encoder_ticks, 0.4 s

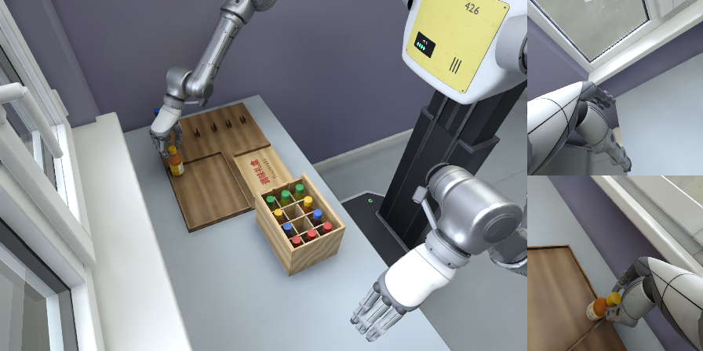R joints 68 49 -100 67 95 -16 3, 774 -332 124, 0 0 -100, 88 48 0, 17, tips 15 27 134, 16 74 135, 7 47 80, -11 44 71. L joints 16 37 2 126 28 -103 30, 566 410 332, 0 0 -100, -98 -17 0, 104, tips 9 10 133, 25 -112 135, 7 -113 135, -11 -113 131. Torso joints 842. Base. Camera 867 538 964, -28 -58 -76, -90 43 0
2817,2609,906,2805,3126,1871,2081,17,15,27,134,16,74,135,7,47,80,-11,44,71,2234,2466,2072,3483,2362,880,2392,104,9,10,133,25,-112,135,7,-113,135,-11,-113,131,842,0,0,2048

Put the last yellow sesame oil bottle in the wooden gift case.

2818,2609,905,2805,3126,1872,2082,0,16,35,134,17,64,136,7,47,80,-11,44,71,2234,2466,2072,3482,2362,880,2392,104,9,10,133,25,-112,135,7,-113,135,-11,-113,131,842,0,0,2048
